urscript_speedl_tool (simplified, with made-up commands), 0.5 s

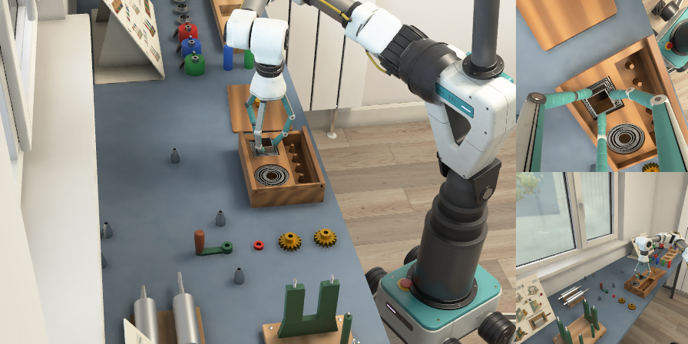R 56 1226 1563, 0 100 -2, 65 -1 -76, 36, tips 0 -26 198, 17 11 199, -23 13 199. Base. Camera 1287, 2 64 76, 100 -3 0

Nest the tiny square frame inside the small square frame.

speedl(in_tool([-0.001, 0.001, 0.003, 0.00, 0.00, 0.00]), a=5)
rq_move(198)
set_thumb([0.000, -0.022, 0.005])
set_index([0.015, 0.007, 0.004])
set_middle([-0.027, 0.024, 0.008])
set_base([0.000, 0.000, 0.000])
